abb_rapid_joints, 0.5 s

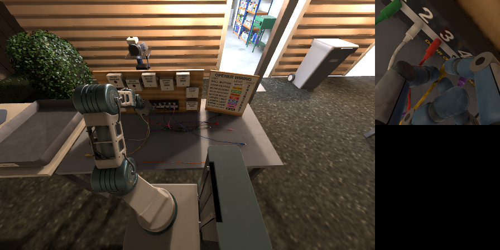R joints 32 53 25 109 2 7 93, 233 -623 109, 1 -62 -78, -100 -2 0, 3, tips 0 -9 157, 25 0 158, 0 13 157, 24 0 99. Torso joints 576. Base. Head -90 48. Camera -60 84 727, 0 -67 -74, -100 0 0
MoveAbsJ [31.8,53.3,25.4,109.1,2.3,7.0,92.7], vmax, fine, tool0;
g_MoveTo 2.8;
Set_thumb [0.0,-9.3,156.7];
Set_index [25.4,0.0,157.9];
Set_middle [0.0,12.5,156.5];
Set_ring [23.8,0.0,98.6];
Set_torso [576.4];
Set_base [0.0,0.0,0.0];
Set_head [-90.0,48.0];

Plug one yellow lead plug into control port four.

MoveAbsJ [33.2,52.5,28.2,107.1,2.0,7.0,92.5], vmax, fine, tool0;
g_MoveTo 0.0;
Set_thumb [0.0,-5.0,154.4];
Set_index [25.1,0.0,157.9];
Set_middle [0.0,6.5,153.5];
Set_ring [23.4,0.0,98.7];
Set_base [-0.1,-0.1,0.0];
Set_head [-89.9,48.0];
